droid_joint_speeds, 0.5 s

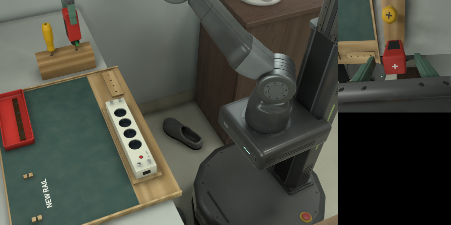R joints 38 53 22 1 104 -36, 559 -466 211, 1 1 -100, -3 -100 -1, 80. Torso joints 302. Camera 789 701 910, -32 -63 -71, -89 45 0

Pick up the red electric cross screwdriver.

[0.00, -0.01, 0.28, 0.00, -0.27, 0.00, 0.27, 0.000]
